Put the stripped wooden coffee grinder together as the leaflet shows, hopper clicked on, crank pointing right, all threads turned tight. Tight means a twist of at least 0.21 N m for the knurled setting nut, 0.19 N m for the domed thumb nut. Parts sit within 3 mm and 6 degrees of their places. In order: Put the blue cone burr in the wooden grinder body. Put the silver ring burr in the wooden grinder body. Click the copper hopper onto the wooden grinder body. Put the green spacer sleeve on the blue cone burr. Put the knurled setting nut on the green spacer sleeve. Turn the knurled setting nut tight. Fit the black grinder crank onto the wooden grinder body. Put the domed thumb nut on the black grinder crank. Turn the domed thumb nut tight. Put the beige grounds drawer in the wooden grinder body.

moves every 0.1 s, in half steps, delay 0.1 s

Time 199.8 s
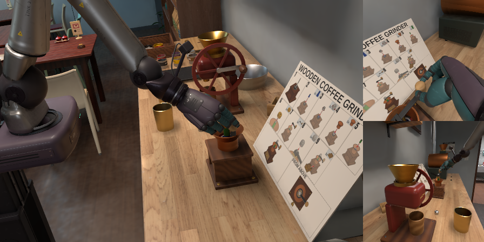C528 R516610445559573535550500414011t515528625i515562626m507545563r490543556l479539553e425500465

R500502500
R499502502
hold
R499500502
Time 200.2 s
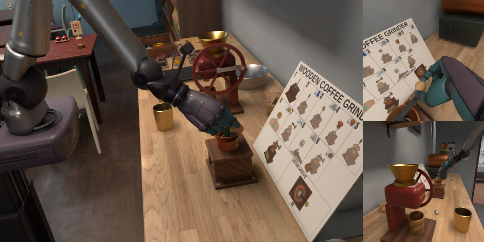C528 R517610446559573535550500414011t515528625i515562626m507545563r490543556l479539553e425500465

hold
hold
hold
Rt501514497i502487496l500499501
Rt501506499i501494499
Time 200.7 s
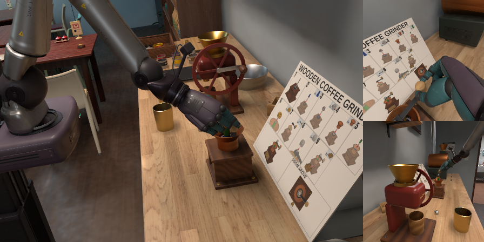C528 R517610446559573535550500414011t514528625i515562626m507545563r490543556l479539553e426500465

Rt500499500i500501500l500501500
Rt500497500i500503500l500501499
Rt500495500i499504500
Rt501487499i500515499m500500502r500498504l500500502
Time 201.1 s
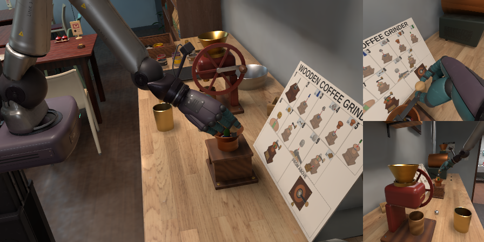C528 R517610446559573535550500414014t514525625i515564626m507545563r490543556l479540553e426500465

Rt501491500i500514499m500499507l501499503
Ri500509499r500498507l501499505
Rm499500506
Rt500501500m499500505l500500503
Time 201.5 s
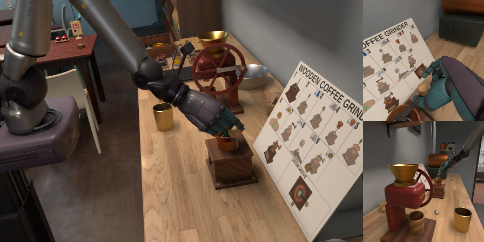C528 R517610446559573535550500414030t515515625i515578625m507544570r490541561l479538557e426500465

Rr500500502
Rm500500502r500500502
hold
Rr500500502l500500501
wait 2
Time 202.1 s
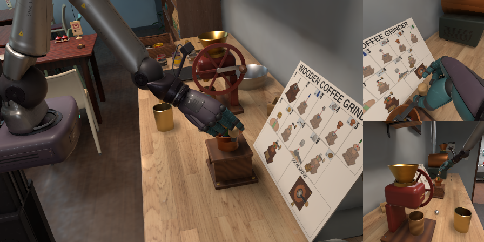C528 R517610446559573535550500414029t515516625i515578625m506544574r490541566l479539560e426500465

R482470491i500499500
R468444488
R450426505500496500500
R440434536499492502500
